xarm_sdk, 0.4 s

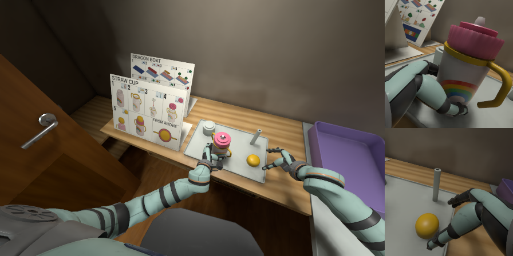R 443 -215 75, 17 53 -83, 95 -30 0, 79, tips 13 -7 104, 18 84 106, 4 86 105. L 458 -16 35, 56 -67 -49, -77 -64 0, 64, tips 13 -2 105, 18 -79 106, 4 -79 105. Base. Head 14 44. Camera 137 18 599, 60 17 -78, 23 -97 -3
right.set_servo_cartesian([442.6, -214.7, 75.1, -179.9, -33.7, 72.5])
right.set_gripper_position(837)
right.move_thumb(12.6, -7.1, 104.3)
right.move_index(17.5, 83.7, 106.0)
right.move_middle(3.7, 86.0, 105.5)
left.set_servo_cartesian([458.4, -16.1, 34.9, -179.6, -60.6, -50.8])
left.set_gripper_position(676)
left.move_thumb(13.5, -2.0, 104.5)
left.move_index(17.7, -78.6, 105.7)
left.move_middle(3.6, -78.7, 105.3)
base.move(0.0, 0.0, 0.0)
head.move(13.6, 44.3)

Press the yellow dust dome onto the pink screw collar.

right.set_servo_cartesian([449.9, -188.1, 40.0, -179.9, -33.6, 72.5])
right.set_gripper_position(670)
right.move_thumb(12.7, -3.4, 104.6)
right.move_index(17.4, 82.1, 105.4)
right.move_middle(3.7, 82.3, 105.4)
left.set_servo_cartesian([458.7, -16.0, 33.8, -180.2, -60.6, -50.3])
left.set_gripper_position(519)
left.move_thumb(15.9, -37.1, 99.5)
left.move_index(16.6, -54.0, 104.6)
left.move_middle(3.6, -66.2, 104.2)
head.move(13.4, 44.3)
